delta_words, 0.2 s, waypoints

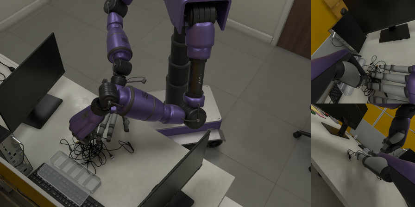R -205 1540 1077, -8 96 -26, -29 -28 -92, 85, tips 120 154 151, 60 256 162, 10 275 170, -40 259 163, -86 214 146. L -307 1404 915, 10 99 4, 95 -10 31, 0, tips 28 -67 219, 29 -87 219, 11 -79 109, -18 -75 98, -39 -73 89. Camera 2286, 1 78 63, 100 -2 0

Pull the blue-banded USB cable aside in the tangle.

R left 6 near 15 tipnear 1 close 1t500500500m500499501r500500500l499503495 L right 0 tipaway 0t502468489i505527489m500500500r500500499l501500500
